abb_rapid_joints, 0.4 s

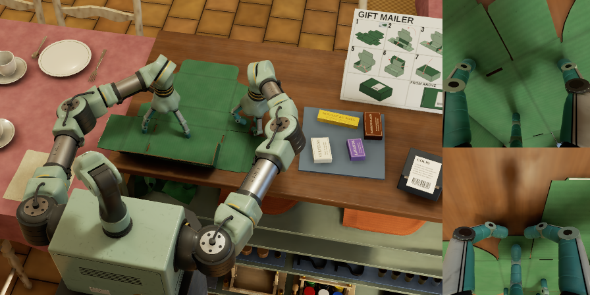R joints 97 22 -112 54 -93 90 30, 638 -196 6, -1 12 -99, -87 50 7, 30, tips 0 -24 133, 20 12 133, -20 11 132. L joints 83 12 -77 66 -142 121 14, 592 66 14, 0 0 -100, 100 5 0, 142, tips 0 83 146, 71 -41 146, -71 -41 147. Torso joints 292. Base. Camera -640 -411 1555, 60 15 -79, 21 -98 -3
T_ROB_R: MoveAbsJ [96.9,22.5,-112.5,53.9,-92.6,89.6,30.4], vmax, fine, tool0;
T_ROB_R: g_MoveTo 30.1;
T_ROB_R: Set_thumb [0.0,-23.5,133.1];
T_ROB_R: Set_index [19.8,11.6,132.7];
T_ROB_R: Set_middle [-19.8,11.0,132.2];
T_ROB_L: MoveAbsJ [83.0,12.2,-77.2,65.6,-141.9,120.6,13.6], vmax, fine, tool0;
T_ROB_L: g_MoveTo 142.1;
T_ROB_L: Set_thumb [0.0,82.5,146.4];
T_ROB_L: Set_index [70.8,-40.8,146.0];
T_ROB_L: Set_middle [-70.7,-40.9,146.7];
Set_torso [292.1];
Set_base [0.0,0.0,0.0];

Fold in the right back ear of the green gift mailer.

T_ROB_R: MoveAbsJ [95.1,21.6,-110.9,52.6,-91.7,88.1,30.8], vmax, fine, tool0;
T_ROB_R: Set_thumb [0.0,-23.3,133.0];
T_ROB_R: Set_index [20.0,11.7,132.8];
T_ROB_R: Set_middle [-20.1,10.9,132.9];
T_ROB_L: MoveAbsJ [81.4,10.2,-79.3,62.4,-142.8,119.5,12.8], vmax, fine, tool0;
T_ROB_L: g_MoveTo 132.9;
T_ROB_L: Set_thumb [0.0,76.3,148.8];
T_ROB_L: Set_index [63.8,-36.8,150.0];
T_ROB_L: Set_middle [-58.7,-19.9,151.7];
Set_torso [291.2];
Set_base [0.0,-0.1,-0.1];
